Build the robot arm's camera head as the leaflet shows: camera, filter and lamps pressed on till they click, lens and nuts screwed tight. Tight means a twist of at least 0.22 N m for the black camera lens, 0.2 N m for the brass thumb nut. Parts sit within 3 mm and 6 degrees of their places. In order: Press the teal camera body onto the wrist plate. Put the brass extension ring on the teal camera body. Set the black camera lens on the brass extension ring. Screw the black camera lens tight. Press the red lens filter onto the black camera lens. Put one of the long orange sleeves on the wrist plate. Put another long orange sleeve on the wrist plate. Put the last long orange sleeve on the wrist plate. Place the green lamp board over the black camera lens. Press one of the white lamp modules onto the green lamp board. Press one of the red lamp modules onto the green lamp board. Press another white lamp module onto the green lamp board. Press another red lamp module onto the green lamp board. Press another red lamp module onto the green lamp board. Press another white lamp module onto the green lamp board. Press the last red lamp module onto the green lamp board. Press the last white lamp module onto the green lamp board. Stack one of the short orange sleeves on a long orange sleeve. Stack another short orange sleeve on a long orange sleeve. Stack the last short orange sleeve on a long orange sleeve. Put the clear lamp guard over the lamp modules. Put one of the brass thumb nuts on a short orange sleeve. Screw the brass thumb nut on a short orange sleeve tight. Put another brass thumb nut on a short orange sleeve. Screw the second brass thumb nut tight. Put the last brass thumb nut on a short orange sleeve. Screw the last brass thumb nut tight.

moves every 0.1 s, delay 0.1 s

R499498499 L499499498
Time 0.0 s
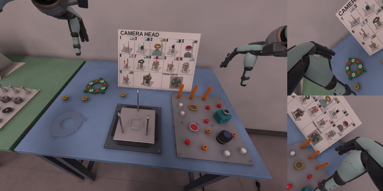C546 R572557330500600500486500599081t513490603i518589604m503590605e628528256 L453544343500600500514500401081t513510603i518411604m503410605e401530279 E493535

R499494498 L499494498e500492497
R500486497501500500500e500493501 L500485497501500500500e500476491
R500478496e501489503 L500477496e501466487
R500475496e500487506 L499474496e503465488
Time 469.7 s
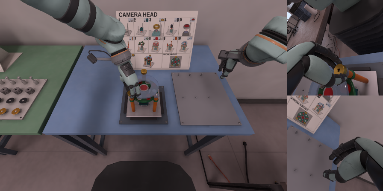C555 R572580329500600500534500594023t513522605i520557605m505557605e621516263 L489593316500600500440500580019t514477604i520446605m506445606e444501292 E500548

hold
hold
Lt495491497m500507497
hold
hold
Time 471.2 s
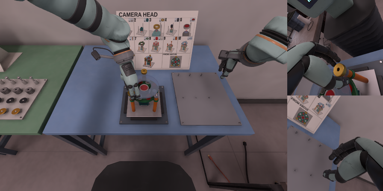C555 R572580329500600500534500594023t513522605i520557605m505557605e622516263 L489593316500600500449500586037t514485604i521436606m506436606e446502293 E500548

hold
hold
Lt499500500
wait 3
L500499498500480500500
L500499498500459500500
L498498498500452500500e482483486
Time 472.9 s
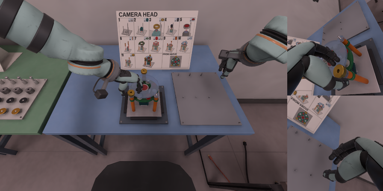C555 R572580329500600500534500594023t513522605i520557605m505557605e621516263 L489593316499600499416499446038t513486604i520435606m506435606e423496285 E500548

L500497499501451500500e519504510
L502498499501452500500
L503498499501452500500
L502499499501452500500
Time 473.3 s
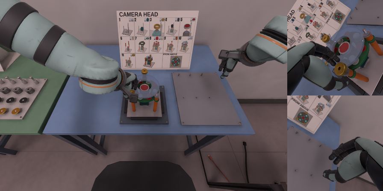C555 R572580329500600500534500594023t513522605i520557605m505557605e622516263 L489593316500600499474499403038t513486604i520435606m506435606e428498288 E500548

L500499499501455501500
L500498498501472501500
L500498498501490500500
hold
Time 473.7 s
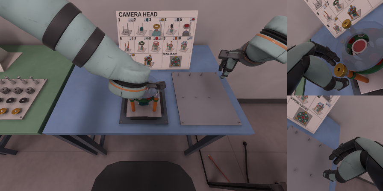C555 R572580329500600500534500594023t513522605i520557605m505557605e621516263 L489592315500600499534499406038t513486604i520435606m506435606e442498290 E500548

hold
L500501500
L500502501
hold
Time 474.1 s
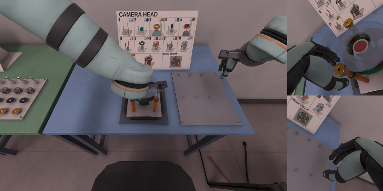C555 R572580329500600500534500594023t513522605i520557605m505557605e622516263 L489593316500600500536500407038t513486604i520435606m506435606e443498291 E500548

L499499500
Lt500497500i500503499m499504499
Lt500495500i500506499m499506499
Li500505500
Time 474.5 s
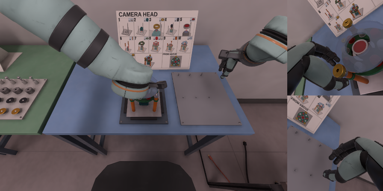C555 R572580329500600500534500594023t513522605i520557605m505557605e622516263 L489593316500600500535500407037t513485604i520436605m506436606e443499291 E500548

Lt500496500i500504500m500505500
Lt500496500i500503500m500504500
Lt500496500i500504500m500504500
Lt500496500i500504500m500505500
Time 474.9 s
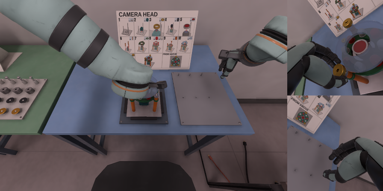C555 R572580329500600500534500594023t513522605i520557605m505557605e622516263 L489593316500600500535500406026t513480604i520442605m505442605e443499291 E500548

Lt500501500i500504500m500504500
Li500504500m500505500
Lt500498500i500499500m500501500
Lt501485497i499505499m500505498
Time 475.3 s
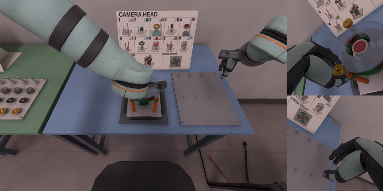C555 R572580329500600500534500594023t513522605i520557605m505557605e622516263 L489593316500600500535500406022t513480605i520446605m505446606e443499291 E500548

Lt502474492i499510497m500510495
Lt504468486i498515494m499515492
hold
Lt504469486i498515494m499516492
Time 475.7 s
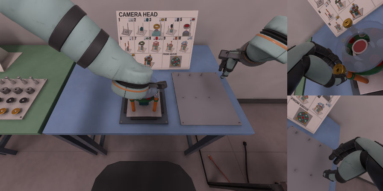C555 R572580329500600500534500594023t513522605i520557605m505557605e622516263 L489593316500600500535500406017t513477604i520447605m504447605e443499291 E500548

hold
Lm501515493
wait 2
L499498499501509500500
L499498499501516500500
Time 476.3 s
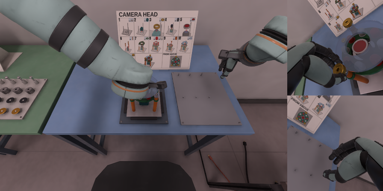C555 R572580329500600500534500594023t513522605i520557605m505557605e622516263 L489593316500600500535500406017t513477604i521447605m505447605e443499291 E500548

L499498500500512500500
hold
Lt499469486m499514494
hold
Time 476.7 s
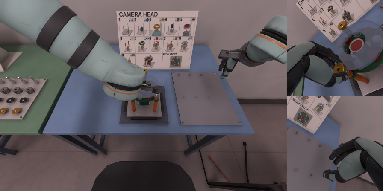C555 R572580329500600500534500594023t513522605i520557605m505557605e622516263 L489593316500600500520500402016t516477604i521447605m505448604e440498291 E500548

L500499499500502500500
L500499499500509499500
L499498500500515499500
L499498499500511500500
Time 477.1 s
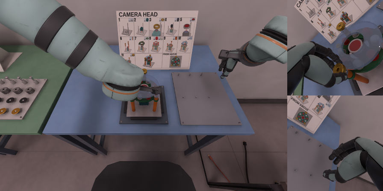C555 R572580329500600500534500594023t513522605i520557605m505557605e622516263 L489593316500600500515500401016t515476604i521447605m503448605e438498290 E500548

L500499499
Lt496469486i496516494m501512494
L500498499500501500500
hold
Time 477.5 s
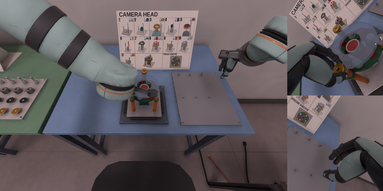C555 R572580329500600500534500594023t513522605i520557605m505557605e622516263 L489593316500600500505500400016t517476604i520446605m504449605e436498290 E500548

hold
L500499499500505500500t495469486
L500499499500509500500
L500498499500507500500
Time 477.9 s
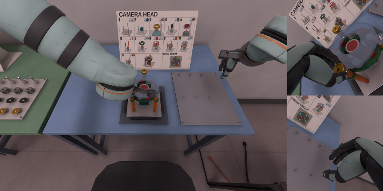C555 R572580329500600500534500594023t513522605i520557605m505557605e622516263 L489593316500600500502500400016t517476604i519446605m504449605e435498290 E500548

Lt493469486
hold
hold
L500499499500508499500
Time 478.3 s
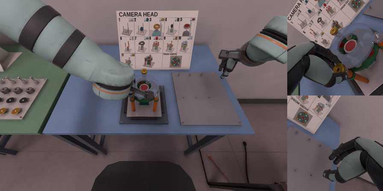C555 R572580329500600500534500594023t513522605i520557605m505557605e622516263 L489593316500600500497500400016t516476604i519446605m504448605e434498290 E500548

L500499499500514499500t493470486
L499499499500510500500
hold
hold
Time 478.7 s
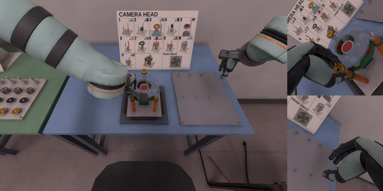C555 R572580329500600500534500594023t513522605i520557605m505557605e622516263 L489593316500600500484500401017t515476604i519446605m504448605e431499290 E500548

Lt493470486i499516494m501514493
Lt498477492i499512496m500511495
Lt498492498i499504499m500504499
Lt501500500i499499500m499500500
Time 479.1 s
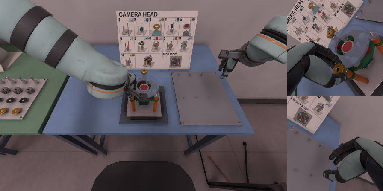C555 R572580329500600500534500594023t513522605i520557605m505557605e622516263 L489593316500600500484500401017t514477604i520446605m504447605e430499290 E500548

Lt501501500i499498500m500499500
L499499499t500501500i499498500m500498500
Lt500502500i499498500m500498500
Lt499505500i500494500m500493500
Lt498509499i501491500m501489499
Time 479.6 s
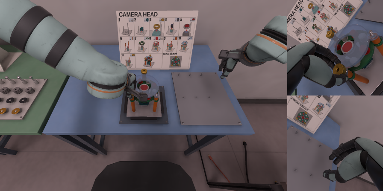C555 R572580329500600500534500594023t513522605i520557605m505557605e622516263 L489593316500600500483500401023t515480605i518444605m504445606e430499290 E500548

Lt498506500i501493500m501491500
Lm501495500
Lt499500500i501499500
hold
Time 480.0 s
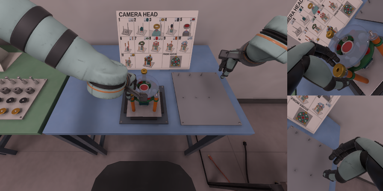C555 R572580329500600500534500594023t513522605i520557605m505557605e622516263 L489593316500600500483500401038t513486604i520435605m505435605e430499290 E500548

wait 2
L499498499
hold
L498498499
Lt500497500i500503500m500503500
Lt500495500i500505500m500505500
hold
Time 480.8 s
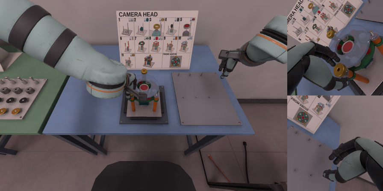C555 R572580329500600500534500594023t513522605i520557605m505557605e622516263 L489593316500600500483500401036t513485604i520437605m505436605e430499289 E500548

Lt500496500i500505500m500505500
Lt500496500i500505500m500505500
Li500505500m500505500
Lt500496500i500505500m500505500
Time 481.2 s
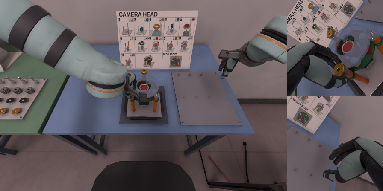C555 R572580329500600500534500594023t513522605i520557605m505557605e622516263 L489593316500600500483500401025t513480604i520443605m505443605e430499289 E500548

Lt500501500i500505500m500505500
Li499500500m500505500
Lt500494499i499503499m500502499
Lt501481495i499509497m500507496
Lt502476492i499512496m500510495
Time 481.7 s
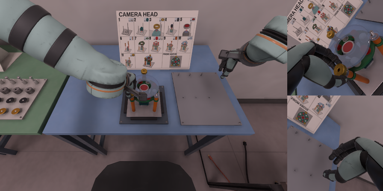C555 R572580329500600500534500594023t513522605i520557605m505557605e622516263 L489593316500600500483500401021t513479604i520446605m505447606e430499289 E500548

hold
Lt502477492i498512496m500511495
Lt502475491i497514495m499512494
Lt502472489i497515495m499514494
Lt502470487i497517494m499514493
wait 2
L499498499501509500500e495499498
